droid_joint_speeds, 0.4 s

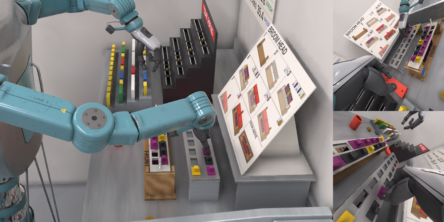R joints 76 14 -65 46 92 -61 -77, 649 -82 103, 29 0 -96, 0 100 0, 1, tips 15 34 124, 16 58 125, 6 43 74. L joints 76 64 -66 119 67 -67 30, 488 237 203, 0 0 -100, -90 43 0, 9, tips 16 -30 124, 15 -64 125, 7 -44 74. Torso joints 320. Base. Camera 460 -1185 899, 5 85 -52, 100 -5 2

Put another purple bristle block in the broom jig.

[0.28, 0.12, -0.05, 0.26, 0.07, -0.20, 0.31, 0.99, 0.001, 0.005, -0.003, 0.001, -0.002, -0.003, 0.000, 0.000, -0.009, -0.01, 0.00, 0.00, 0.00, 0.00, 0.01, 0.00, 0.91, 0.000, 0.000, 0.000, 0.000, 0.000, 0.000, 0.000, 0.000, 0.000, 0.002, 0.000, 0.000, 0.000]
